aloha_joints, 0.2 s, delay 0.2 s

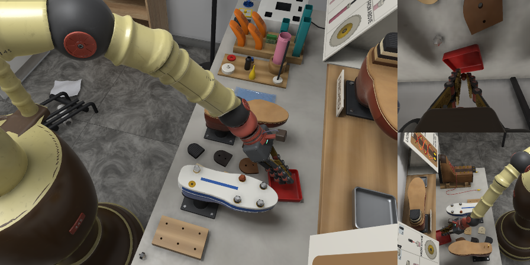R joints -36 25 61 55 -84 25 -70, 714 359 75, 67 -3 -74, -1 100 -5, 15. Torso joints 259. Camera 634 -109 854, -23 54 -81, 92 39 -1
[-0.635, 0.444, 1.073, 0.951, -1.462, 0.439, -1.219, 0.11, 0.259]

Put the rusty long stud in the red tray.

[-0.618, 0.536, 1.066, 0.876, -1.491, 0.428, -1.203, 0.00, 0.259]
